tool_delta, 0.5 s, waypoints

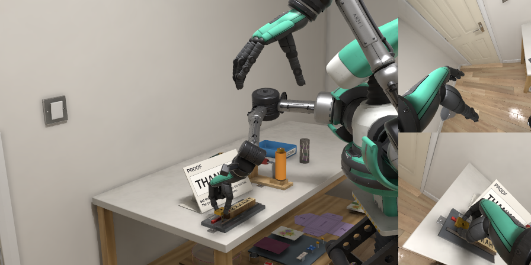R 43 596 1346, -1 100 2, -75 -2 66, 10, tips 15 29 125, 15 64 125, 7 45 63, -10 43 56, -22 42 51. L 131 142 914, -1 100 0, 100 1 -4, 96, tips 15 12 123, 21 -106 124, 4 -106 125, -13 -107 122, -28 -104 102. Base. Camera 652, -1 25 97, 100 4 0

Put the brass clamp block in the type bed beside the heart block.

R498498505500500500490t502521494i503484495m500500500r500500500l500500500 L500500500499500500500 B500500500
